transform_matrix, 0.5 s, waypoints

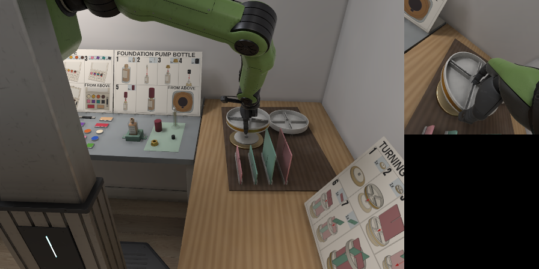R 311 -547 111, 2 -8 -100, 99 -16 3, 44, tips 16 5 124, 15 85 125, 6 45 63, -10 43 56. Base. Camera -606 -423 670, 83 4 -55, 5 -100 0
matrix: 0.159 0.987 0.019 0.311 0.984 -0.157 -0.085 -0.547 -0.081 0.032 -0.996 0.111; gripper: 0.044; thumb: 0.016 0.005 0.124; index: 0.015 0.085 0.125; middle: 0.006 0.045 0.063; ring: -0.010 0.043 0.056
base: 0.000 0.000 0.000

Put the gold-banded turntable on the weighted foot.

matrix: 0.157 0.987 0.012 0.313 0.984 -0.156 -0.083 -0.548 -0.080 0.025 -0.996 0.058; gripper: 0.030; thumb: 0.017 0.027 0.123; index: 0.017 0.063 0.123; ring: -0.010 0.043 0.055
